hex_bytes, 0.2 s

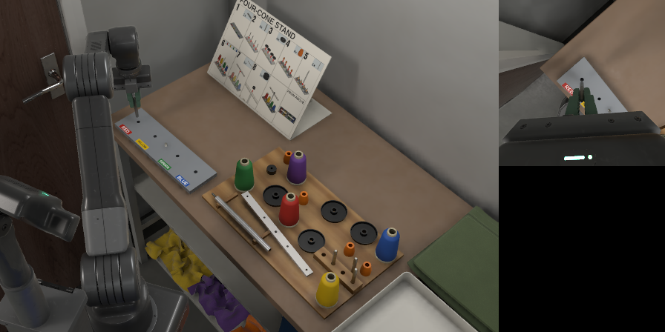R -316 1370 1411, 0 100 0, 99 0 14, 8. Base. Camera 1469, 1 76 65, 100 -1 0

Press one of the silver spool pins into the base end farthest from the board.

80F80889381C8017E4FFF800800800
